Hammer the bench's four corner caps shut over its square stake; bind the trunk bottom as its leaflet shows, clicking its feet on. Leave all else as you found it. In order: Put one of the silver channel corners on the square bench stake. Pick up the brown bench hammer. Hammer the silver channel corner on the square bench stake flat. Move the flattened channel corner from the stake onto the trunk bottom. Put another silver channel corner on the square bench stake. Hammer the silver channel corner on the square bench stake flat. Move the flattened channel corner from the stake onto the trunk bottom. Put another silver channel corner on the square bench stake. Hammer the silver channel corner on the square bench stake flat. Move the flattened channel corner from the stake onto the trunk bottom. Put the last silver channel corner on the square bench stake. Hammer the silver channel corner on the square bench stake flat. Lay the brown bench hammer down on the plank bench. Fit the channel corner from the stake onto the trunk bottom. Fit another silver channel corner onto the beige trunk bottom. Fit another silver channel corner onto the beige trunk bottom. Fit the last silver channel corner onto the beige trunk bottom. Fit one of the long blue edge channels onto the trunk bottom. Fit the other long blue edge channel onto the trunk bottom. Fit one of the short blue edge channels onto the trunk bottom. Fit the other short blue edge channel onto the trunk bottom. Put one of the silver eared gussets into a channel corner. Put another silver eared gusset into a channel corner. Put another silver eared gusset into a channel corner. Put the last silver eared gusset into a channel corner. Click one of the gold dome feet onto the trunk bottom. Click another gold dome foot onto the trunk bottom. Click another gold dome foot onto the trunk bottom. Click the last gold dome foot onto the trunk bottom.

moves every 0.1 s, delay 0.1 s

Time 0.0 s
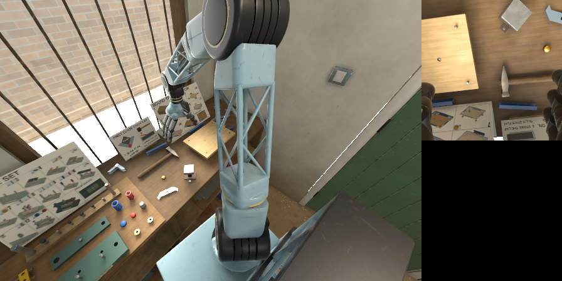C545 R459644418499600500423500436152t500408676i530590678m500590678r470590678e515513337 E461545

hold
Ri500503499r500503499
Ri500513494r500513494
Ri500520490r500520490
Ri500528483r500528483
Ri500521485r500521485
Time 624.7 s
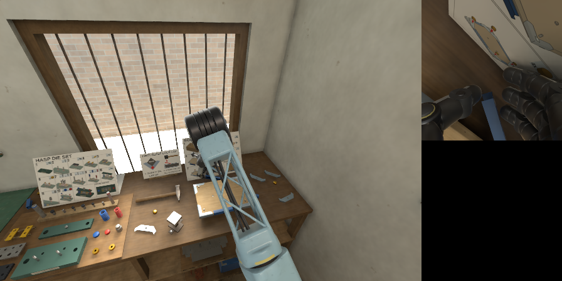C533 R489699452500600499560501580028t500474676i530523678m500524678r470524678e497560361 E488533

R506500507500527500500i500502500e490507500
R509501505501526500500
R508502501500519500500
R504501496500510500500i500503501
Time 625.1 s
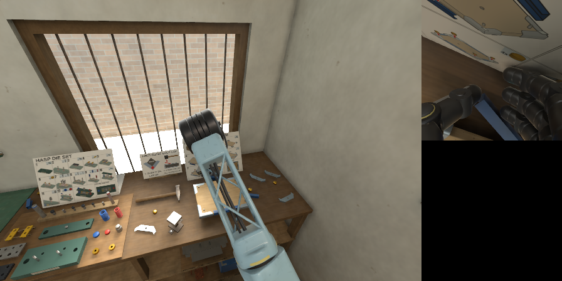C533 R492699454500600499583501555028t500474676i530524678m500524678r470524678e494562361 E488533

R500500490500499500500i500501501
R497499485500490500500
R496498482500486500500i500499500
R497497482500486500500
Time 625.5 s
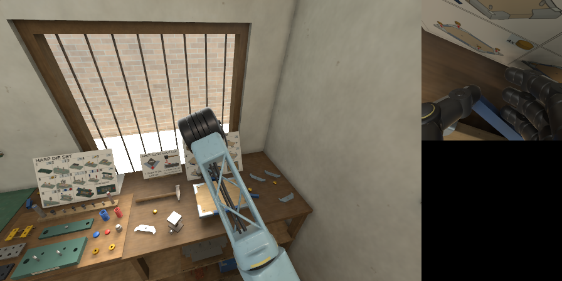C533 R491699448499600499578501562028t500473676i530526678m500524678r470525678e494559358 E488533

R498496482500486500500
R499497483500488500500
R501498489500498500500
R503499494499510500500
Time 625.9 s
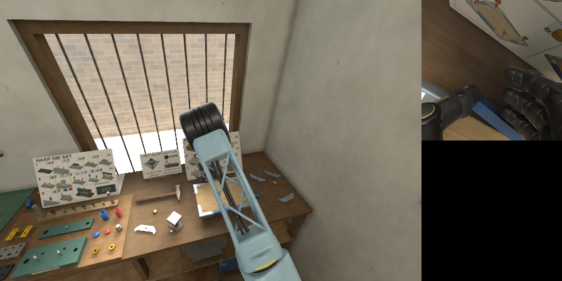C533 R491698442499600500569500572028t500473676i530525678m500524678r470525678e495554355 E488533

R506500498499520500500
R508500499500524499500
R508500499500521499500
R506501500500516500500
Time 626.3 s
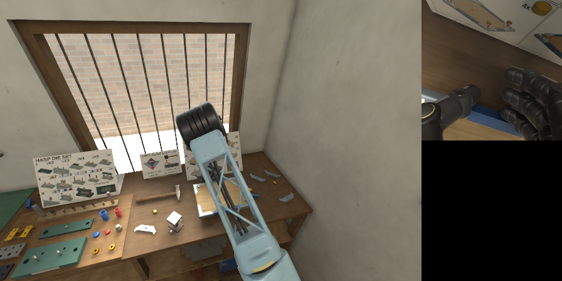C533 R493698441500600500586500552028t500473676i530525678m500524678r470525678e493554354 E488533

R504501500500509500500
R502500500
R499496503
R499491507
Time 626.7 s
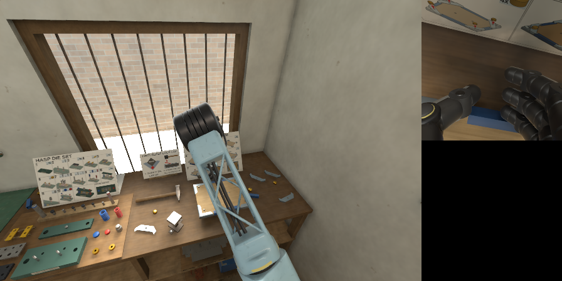C533 R494698442500600500591500542028t500473676i530525678m500524678r470525678e492555354 E488533

R499484507
R501480503
R509482493
R518488483
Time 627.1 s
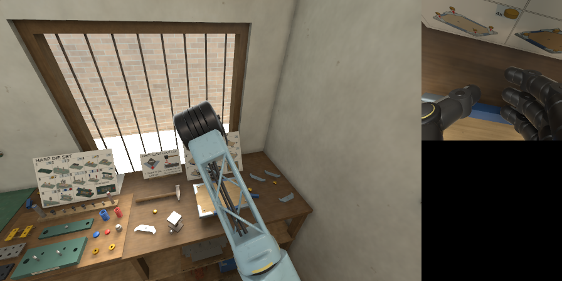C533 R495692444500600500591500542028t500473676i530525678m500524678r470525678e493553353 E488533

R523491478
R524492478
R524492478
R523492479
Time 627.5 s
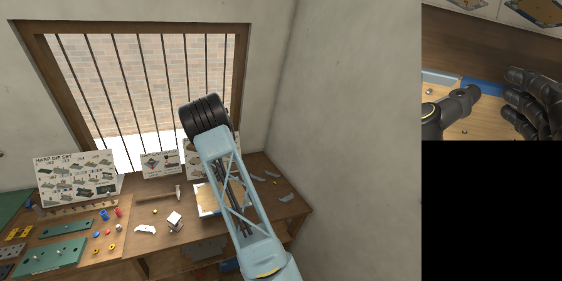C533 R504688435500600500591500542028t500473676i530525678m500524678r470525678e497545348 E488533

R521492481
R517494484
R509496491
R503499496
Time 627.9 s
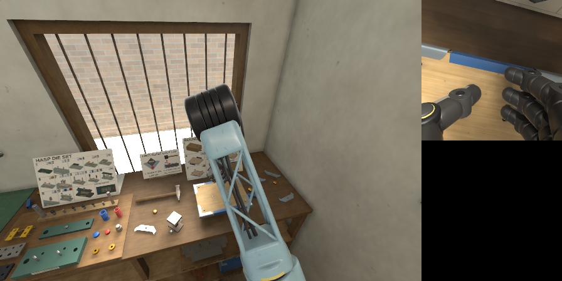C533 R512685428500600500591500542028t500473676i530525678m500524678r470525678e503538343 E488533

hold
hold
R504492500500504500500t500499500i500501500m500501500r500501500
R510485499500508500500
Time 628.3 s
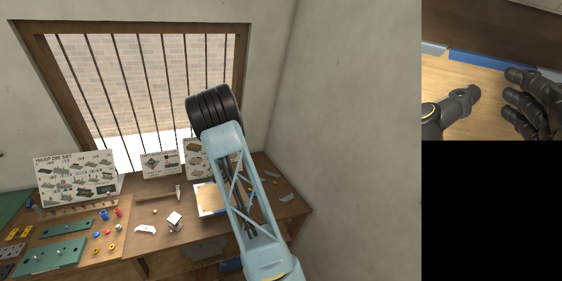C533 R513684427500600500591500540028t500473676i530525678m500525678r470525678e503538342 E488533

R522486497500515500500
R532493495500522500500e502498497
R538498494500529500500
R540498493500534500500
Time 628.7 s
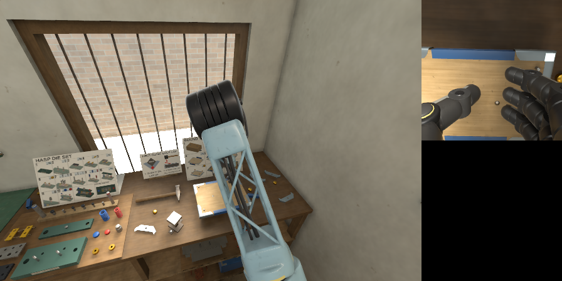C533 R524680426499600500599501512030t500472676i530526678m500525678r470525678e504536340 E488533

R540499493500536500500
R538500494500535500500
R535500495500535499500
R534500495499535499500
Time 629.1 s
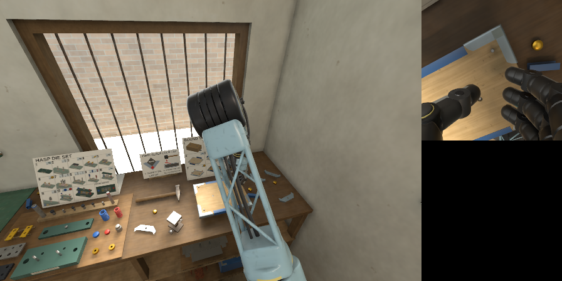C533 R540680424499600500592501462030t500472676i530526678m500525678r470525678e505537342 E488533

R533500495499535499500
R534500495500535499500
R534500494500535499500
R535501494500535500500
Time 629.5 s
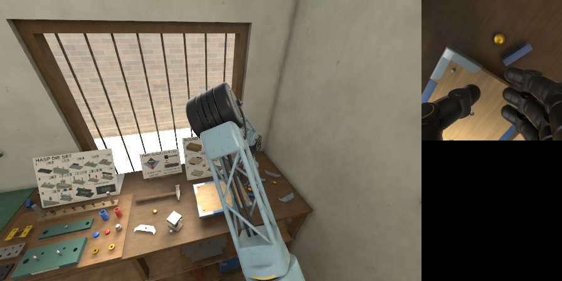C533 R552680422500600500567500425030t500472676i530526678m500525678r470525678e504539344 E488533

R536503495500535500500
R538507494500535499500
R537514494500535499500e500520521
R535521494500533499500e501524525
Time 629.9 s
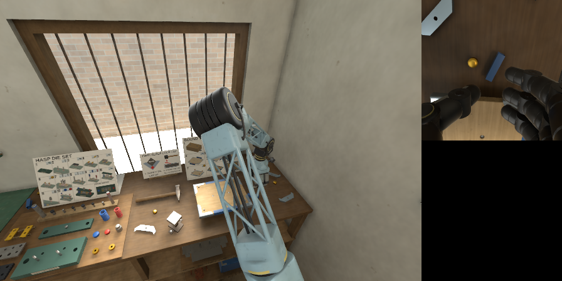C533 R567682420500600500522500402030t500472676i530526678m500525678r470526678e505543350 E488533

R527530496500526500500e503525526
R518535497500517500500
R508533498500509499500
R502526499
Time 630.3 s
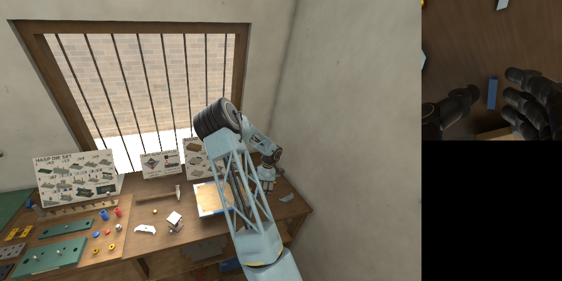C533 R577695419499600500488499401030t500472676i530526678m500525678r470526678e506554360 E488533

R500514500
R500505500
hold
hold
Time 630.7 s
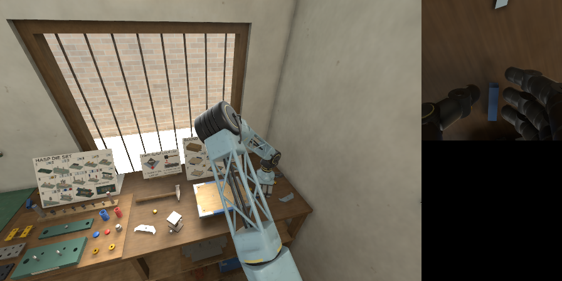C533 R577700419500600500487500401030t500472676i530526678m500525678r470526678e507558364 E488533

hold
hold
R495509499
R491517499
R491520499
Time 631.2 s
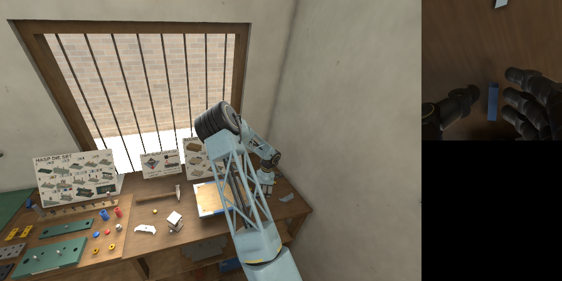C533 R576702418500600500487500401030t500472676i530526678m500525678r470526678e506559365 E488533

R493516500
R497513500
R499512500
hold
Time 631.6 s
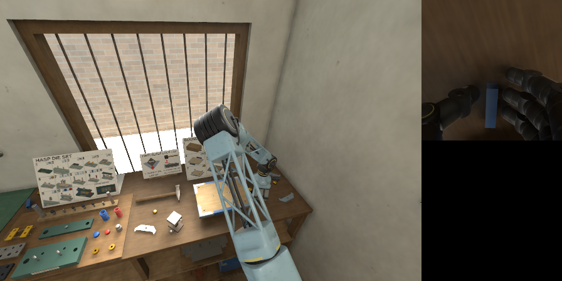C533 R574709418500600500487500401030t500472676i530526678m500525678r470526678e506562367 E488533

Rt500502500i500498500m500498500r500498500
R500501499t500505500i500494500m500495500r500495500
Rt500509500i500491500m500492500r500492500
Rt500511500m500490500r500490500
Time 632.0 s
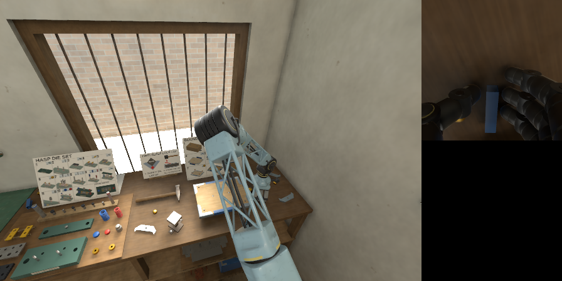C533 R574710418500600500487500401027t500473676i530524678m500524678r470524678e506562367 E488533

Rt500505500i500494500m500495500r500495500
Rt500505500i500495500m500495500r500495500
Rt500503499i500498499m500499499r500499499
Rt500506498i500497499m500497499r500497499
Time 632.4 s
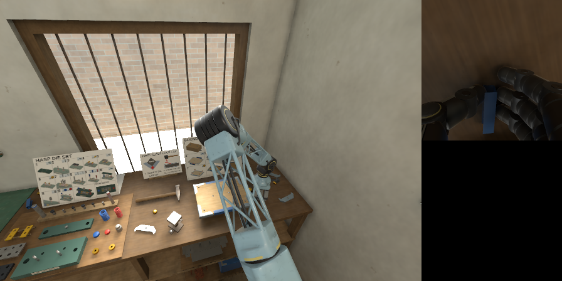C533 R574710418500600500487500401011t500481676i530515678m500516678r470515678e506562367 E488533

Rt500509496i500497498m500496498r500496498
R500501500
R500500500t500508497i500497499m500494498r500496499
R500495500m500493498
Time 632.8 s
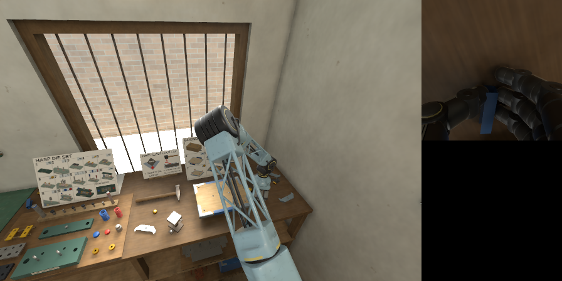C533 R574710418500600500487500401008t500484675i530512677m500516678r470513677e506562367 E488533

R500489500t500506498
R500484500
R500482500500499500500
R500479501500496500500
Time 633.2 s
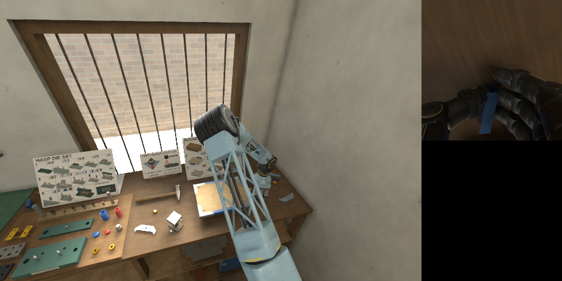C533 R574706418500600500487500401008t500485675i530510676m500516678r470513677e506560365 E488533

R501476501500492500500
R501478502500482501500
R501482504500472501500e510485491
R503486507499466500500e513488494
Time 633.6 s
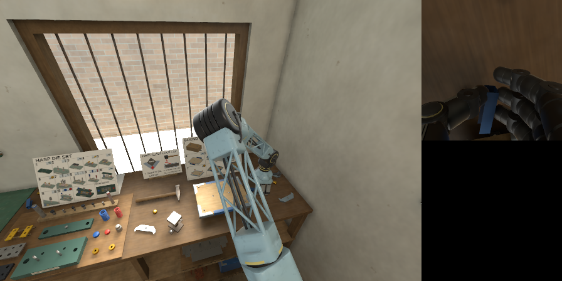C533 R574697419500600500501500400008t500485675i530510676m500516678r470513677e507554361 E488533

R504489509499463500500e516489496
R506493511500463500500
R506496513500463501500
R506499515500463501500
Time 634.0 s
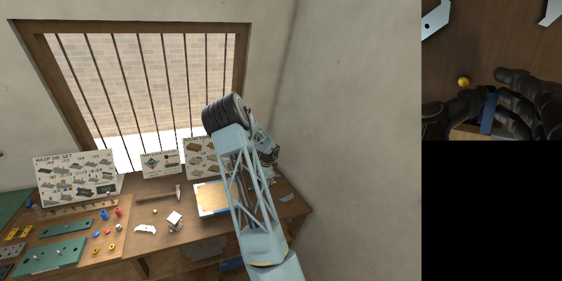C533 R576692423500600500555500417008t500485675i530510676m500516678r470513677e516548359 E488533

R504500515500465500500
R487502506501477501500
R468504497502489501500
R470512493
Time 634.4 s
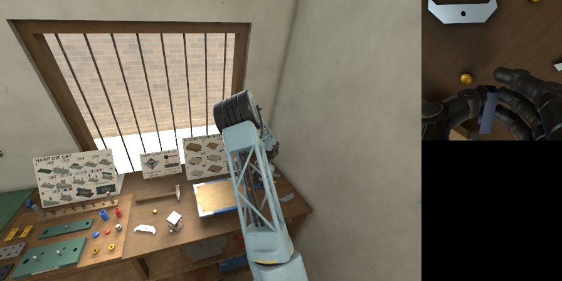C533 R575692427499600500583500445008t500485675i530510676m500516678r470513677e520547359 E488533

R485519496
R497516500
R500506500500500501500m500492497
hold
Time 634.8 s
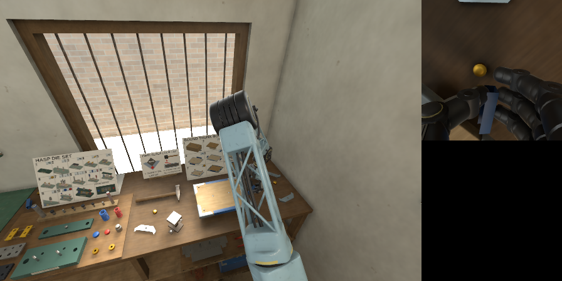C533 R567698425499600501585501447008t500485675i530510676m500516678r470513677e518548359 E488533

hold
hold
hold
R499501499501500498500
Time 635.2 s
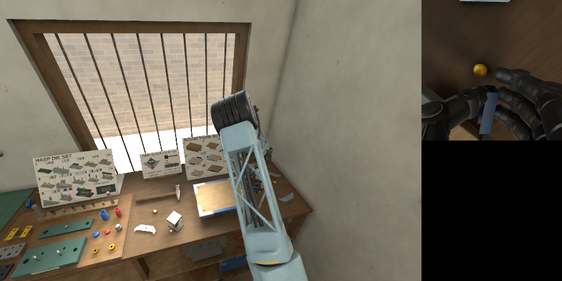C533 R567698425498600501585502447008t500485675i530510676m500516678r470513677e519548359 E488533

R497503498502500497500
R495503497
R495501498
R496500499
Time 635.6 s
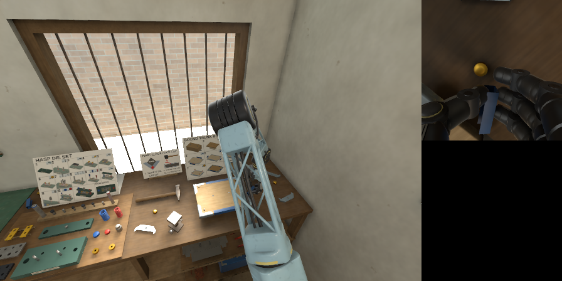C533 R566699425501600503585501447008t500485675i530510676m500516678r470513677e517547359 E488533

R495500499
hold
hold
R500498500
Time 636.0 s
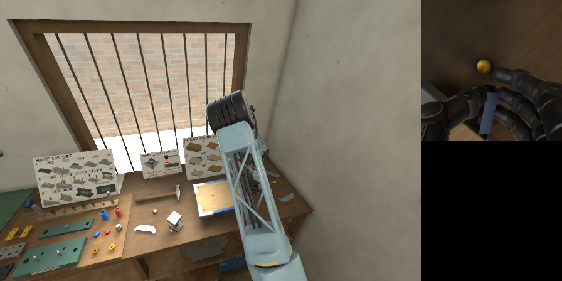C533 R565699424501600503585501447008t500485675i530510676m500516678r470513677e516547358 E488533

R499496500
Rt500505499m500491497r500496499
hold
R498500499
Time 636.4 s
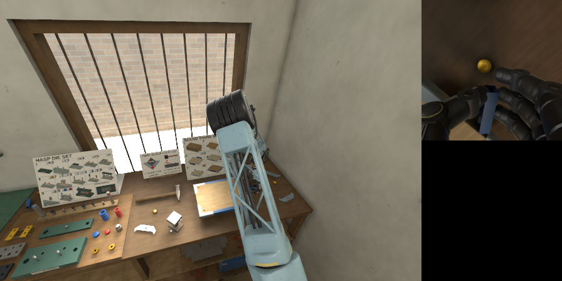C533 R564698424501600503585501447008t500484675i530510676m500516678r470513677e515547357 E488533

R496500499
R496500499498500498500
R497500500496500495500
R496500501494500493500
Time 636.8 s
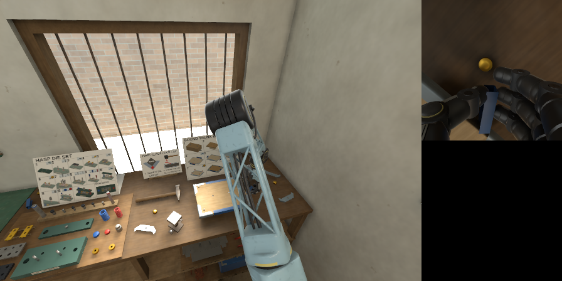C533 R563698424502600502585499447008t500484675i530510676m500515678r470512677e514547357 E488533

R496499501494500492500i500499500
R497499500493501492500
R498499501494501493500
R499500500496500495500t500504499
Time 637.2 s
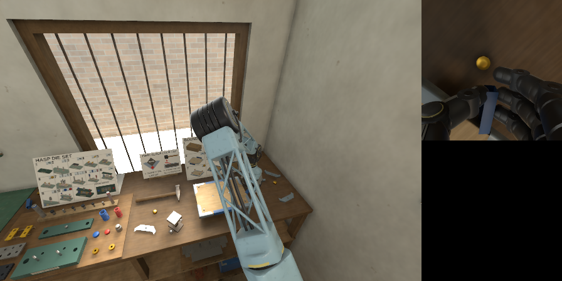C533 R562698424512599494584487448008t500484675i530510676m500515678r470512677e503553358 E488533

Ri500501500
Rm500492497r500497498
Rr500498499
hold
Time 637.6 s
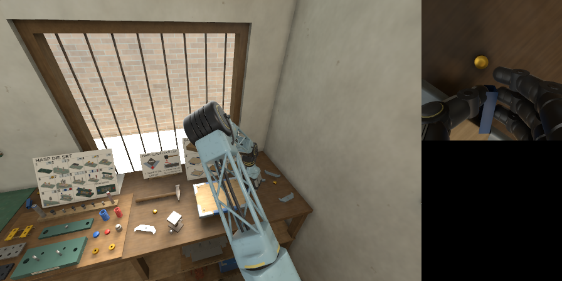C533 R562698424516598490583481448008t500484676i530510676m500515678r470512677e499556359 E488533

hold
Rt500502499m500496498r500499499
Rt500499500m500499500r500499500
Rm500501500r500501500
Rt500499500i500501500
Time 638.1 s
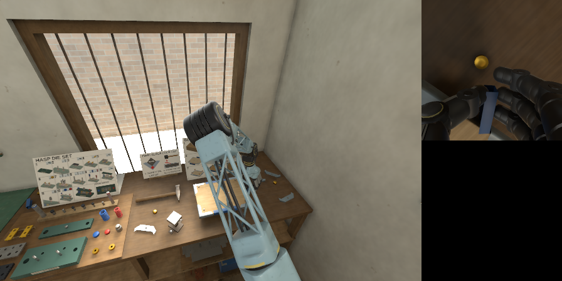C533 R562698424516598490583481448009t500483676i530510676m500516678r470513677e499556359 E488533

Rt500499500i500502500m500501500r500501500
Rt500499500i500503500m500501500r500502500
Rt500495500i500506501m500505500r500505500
Rt500494500i500506501m500504500r500506500
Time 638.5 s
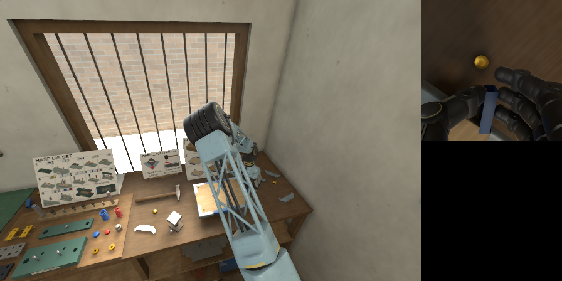C533 R562698424516598490583481448013t500481676i530513676m500518679r470514678e499556359 E488533

Rt500496500i500506501
Rt500499500m500500499
R501501500502502503500t500498500i500505501m500502500r500504501
R502502500506504508500t500496500i500506501m500504500r500505501
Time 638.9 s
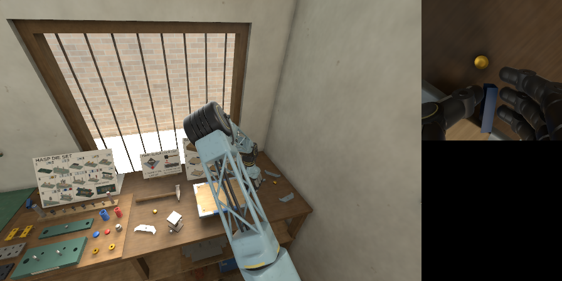C533 R562698424516598490583481448021t500477676i530519677m500521678r470519678e499556359 E488533

R505502499508508511500
R506501500508512511500i500503500
R506502502506517508500t500499500r500501500e518495503
R507503504504523504500e503504505
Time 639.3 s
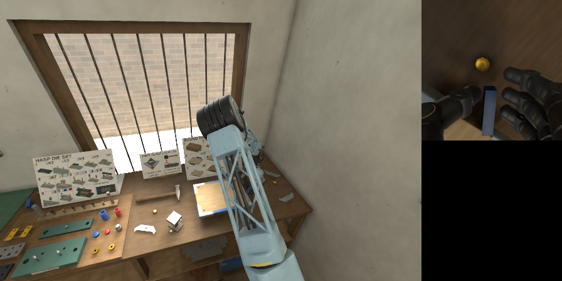C533 R563699424502600499577498436028t500473676i530524678m500525678r470524678e511550359 E488533

R507503502501526501500e494509506
R506501498500527500500
R506500495500528500500
R505501492500528500500
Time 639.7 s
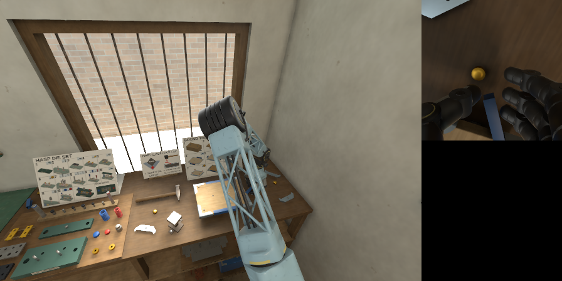C533 R566700425500600501553501415028t500473676i530525678m500525678r470524678e509553361 E488533

R502500492500527500500
R500499491500525500500
R497498495500512500500
R493498502500492500500
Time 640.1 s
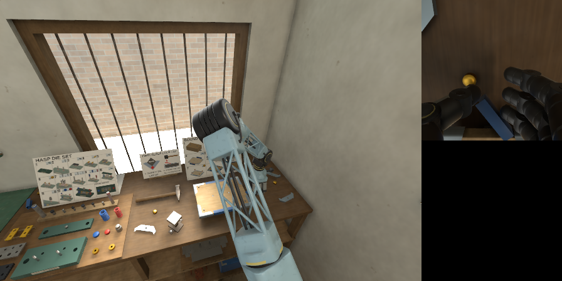C533 R567700422500600501516501401028t500473676i530525678m500525678r470524678e505555360 E488533

R490497508500478500500
R488497510500473500500
R487497509500472500500
R486497507500472499500
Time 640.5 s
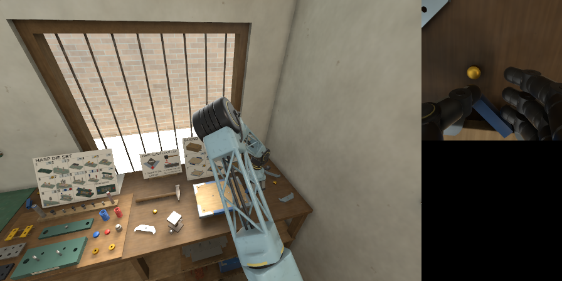C533 R564699424500600501537501407028t500473676i530525678m500525678r470525678e506553359 E488533

R489497505500482500500
R494498502500501500500r500500499
R498500500500514500500
R498501498500517500500
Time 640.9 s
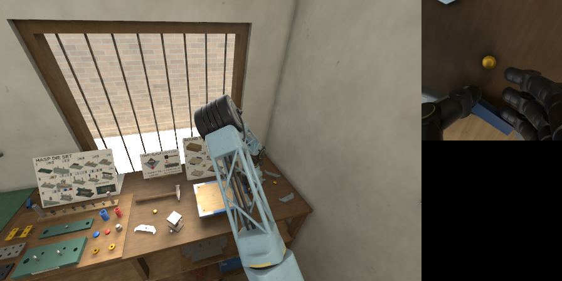C533 R559698426500600501554501416028t500473676i530525678m500525678r470524678e505552358 E488533

R499500498500513500500e491505500
hold
R502498500500502500500r500499501
R507493501
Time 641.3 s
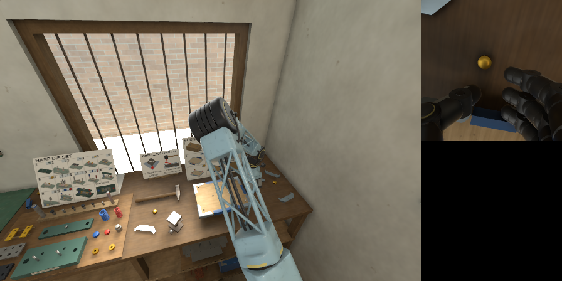C533 R559698425500600501542501409028t500473676i530525678m500525678r470525678e503553358 E488533

R508486501
R502480499
R490480494
R478484488
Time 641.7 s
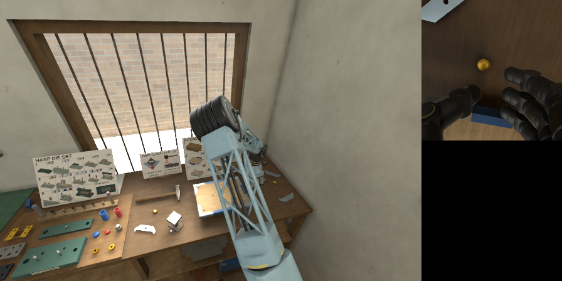C533 R560692425500600501541501409028t500473676i530525678m500525678r470524679e503548354 E488533

R472489484
R469490484
R471491485
R474491487
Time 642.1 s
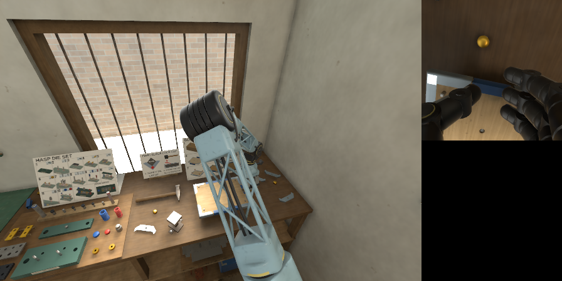C533 R549687419500600501541501409028t500473676i530525678m500525678r470524679e498543345 E488533

R482494490
R491497495
hold
hold
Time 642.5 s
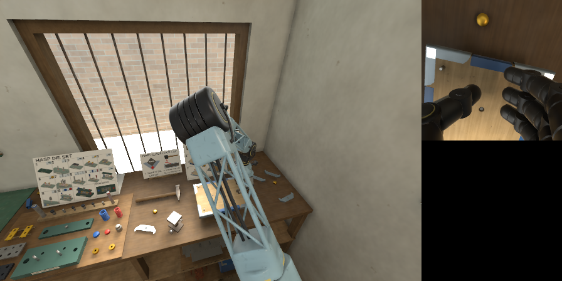C533 R543685416500600501541501409028t500473676i530525678m500525678r470524679e495541341 E488533

hold
hold
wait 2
R500501499500498501500
R500501498499495501500
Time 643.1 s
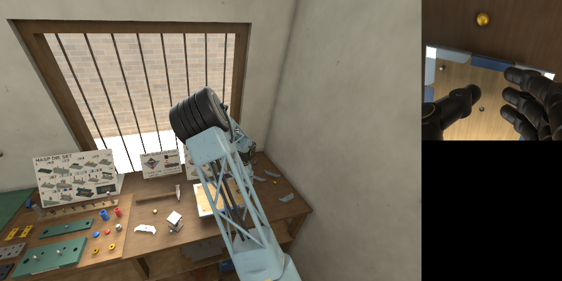C533 R543685416500600501542501409028t500473676i530525678m500525678r470524679e495541341 E488533

R501501497498493501500
R500500496498491501500
R500500495498489502500e512494501
R500500494498487502500e516492501
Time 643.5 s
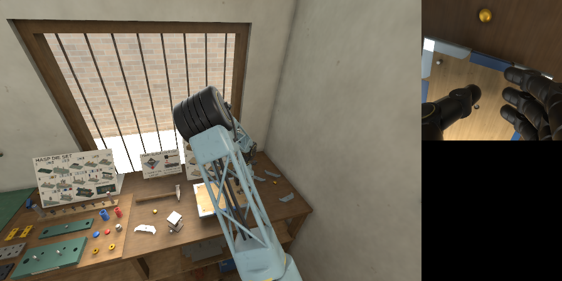C533 R543685414498600498553499415028t500473676i530525678m500525678r470524679e499540341 E488533

R500500494498485502500e518492501
R500499494498482503500e519492500
R500498494498481503500e522491500
R500496494498479504500e524490499
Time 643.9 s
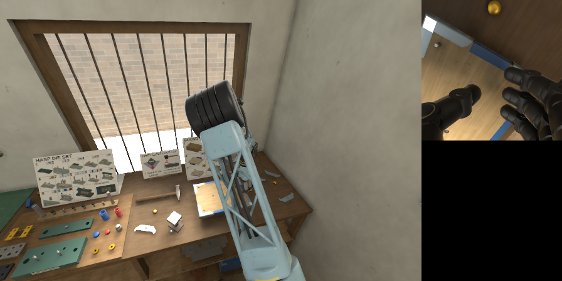C533 R543685411496600495572499431028t500473676i530525678m500525678r470524679e507536342 E488533

R500495494498477504500e524489498
R501494494499476504500e525489496
R501492495500475504500e526489495
R501490495500473504500e526488493
